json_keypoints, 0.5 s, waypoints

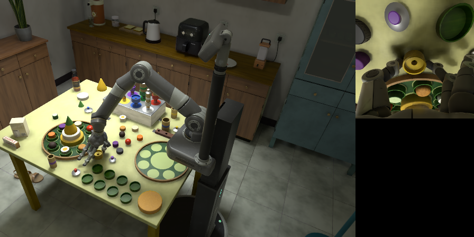R 615 219 879, 12 4 -99, 17 98 6, 54, tips 0 -41 176, 30 120 161, 0 37 178, -30 116 164. Base. Camera -352 1101 2133, 35 -72 -60, -87 -49 8
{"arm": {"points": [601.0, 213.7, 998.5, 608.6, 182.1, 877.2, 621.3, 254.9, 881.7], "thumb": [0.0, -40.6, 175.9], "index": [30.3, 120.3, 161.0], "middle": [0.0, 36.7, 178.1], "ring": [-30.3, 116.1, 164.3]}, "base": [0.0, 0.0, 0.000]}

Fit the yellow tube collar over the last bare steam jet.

{"arm": {"points": [615.1, 172.3, 1047.2, 624.1, 148.1, 926.4, 634.2, 206.2, 929.9], "thumb": [0.0, -30.6, 173.9], "index": [30.3, 103.2, 172.6], "middle": [0.0, 22.7, 175.1], "ring": [-30.3, 108.6, 169.9]}}
